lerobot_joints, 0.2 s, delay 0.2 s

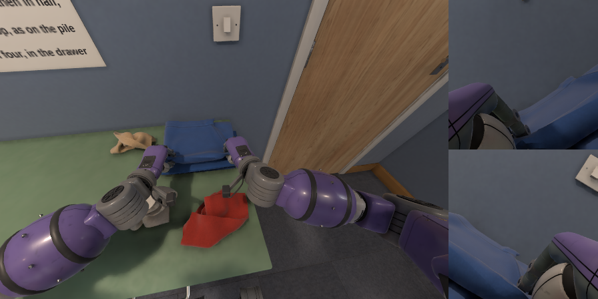R joints 61 44 -64 128 -18 -67 76, 514 -76 839, 53 12 -84, 83 9 54, 2, tips 16 39 123, 21 56 126, 4 55 126, -13 48 122. L joints 53 50 -54 129 -16 -58 73, 513 120 840, 54 -13 -83, -83 9 -55, 3, tips 18 -39 124, 23 -58 127, 4 -56 126, -13 -51 122. Torso joints 369. Base. Head -9 49. Camera 182 -12 1245, 65 -10 -75, -15 -99 0
{"right_j1.pos": 61.1, "right_j2.pos": 43.7, "right_j3.pos": -64.2, "right_j4.pos": 127.7, "right_j5.pos": -18.5, "right_j6.pos": -66.7, "right_j7.pos": 75.6, "right_grip.pos": 2, "right_thumb_x.pos": 16.0, "right_thumb_y.pos": 39.1, "right_thumb_z.pos": 123.5, "right_index_x.pos": 20.7, "right_index_y.pos": 56.2, "right_index_z.pos": 126.4, "right_middle_x.pos": 3.7, "right_middle_y.pos": 55.1, "right_middle_z.pos": 126.1, "right_ring_x.pos": -12.7, "right_ring_y.pos": 48.2, "right_ring_z.pos": 122.2, "left_j1.pos": 52.9, "left_j2.pos": 50.1, "left_j3.pos": -54.0, "left_j4.pos": 129.2, "left_j5.pos": -16.1, "left_j6.pos": -58.3, "left_j7.pos": 73.4, "left_grip.pos": 4, "left_thumb_x.pos": 18.4, "left_thumb_y.pos": -38.7, "left_thumb_z.pos": 123.8, "left_index_x.pos": 22.6, "left_index_y.pos": -57.8, "left_index_z.pos": 126.8, "left_middle_x.pos": 4.0, "left_middle_y.pos": -56.3, "left_middle_z.pos": 125.5, "left_ring_x.pos": -13.2, "left_ring_y.pos": -51.0, "left_ring_z.pos": 122.5, "t1.pos": 368.7, "forward.pos": 0.0, "left.pos": 0.0, "turn_left.pos": 0.0, "pan.pos": -8.7, "tilt.pos": 48.7}

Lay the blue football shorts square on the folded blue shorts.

{"right_j1.pos": 60.5, "right_j2.pos": 43.7, "right_j3.pos": -64.3, "right_j4.pos": 128.4, "right_j5.pos": -19.0, "right_j6.pos": -67.2, "right_j7.pos": 75.6, "right_grip.pos": 0, "right_thumb_x.pos": 18.8, "right_thumb_y.pos": 69.6, "right_thumb_z.pos": 108.2, "right_index_x.pos": 19.5, "right_index_y.pos": 33.6, "right_index_z.pos": 116.0, "right_middle_x.pos": 4.7, "right_middle_y.pos": 43.7, "right_middle_z.pos": 120.1, "right_ring_x.pos": -12.1, "right_ring_y.pos": 47.4, "right_ring_z.pos": 121.5, "left_j1.pos": 52.3, "left_j2.pos": 50.3, "left_j3.pos": -54.0, "left_j4.pos": 129.8, "left_j5.pos": -16.5, "left_j6.pos": -58.8, "left_j7.pos": 73.5, "left_grip.pos": 0, "left_thumb_x.pos": 19.4, "left_thumb_y.pos": -70.1, "left_thumb_z.pos": 107.8, "left_index_x.pos": 19.4, "left_index_y.pos": -33.9, "left_index_z.pos": 115.7, "left_middle_x.pos": 4.6, "left_middle_y.pos": -46.2, "left_middle_z.pos": 120.4, "left_ring_x.pos": -12.7, "left_ring_y.pos": -48.7, "left_ring_z.pos": 121.5, "t1.pos": 368.6, "forward.pos": 0.0, "left.pos": 0.0, "turn_left.pos": 0.0, "pan.pos": -8.7, "tilt.pos": 48.7}
